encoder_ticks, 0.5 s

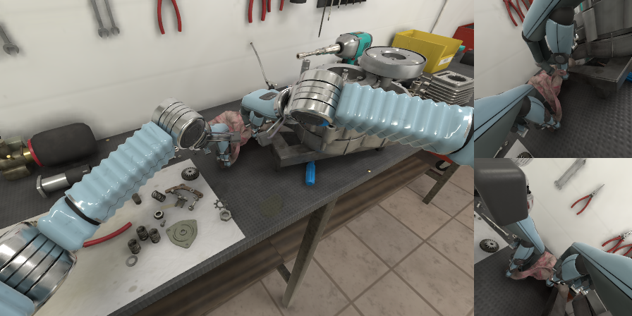R joints 48 74 -39 119 41 -60 46, 586 -225 1007, 12 -13 -98, 97 22 9, 0, tips 17 83 125, 18 95 128, 6 70 80, -10 65 58, -22 62 51. L joints 63 14 -44 81 37 -70 41, 587 -156 927, -23 -13 -97, -88 45 15, 0, tips 17 -81 126, 18 -96 128, 6 -65 80, -11 -153 122, -21 -61 53. Torso joints 391. Head -19 41. Camera 126 -27 1356, 71 -24 -66, -32 -95 0
2593,2886,1602,3401,2518,1362,2567,0,17,83,125,18,95,128,6,70,80,-10,65,58,-22,62,51,2768,2205,1553,2969,2474,1249,2512,0,17,-81,126,18,-96,128,6,-65,80,-11,-153,122,-21,-61,53,391,1836,2518

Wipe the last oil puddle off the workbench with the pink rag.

2588,2881,1600,3395,2500,1356,2577,0,18,102,117,23,70,118,8,69,77,-10,65,58,-21,62,51,2782,2183,1551,2913,2502,1290,2457,0,19,-102,116,22,-73,119,6,-64,73,-11,-153,123,-21,-61,53,391,1836,2518
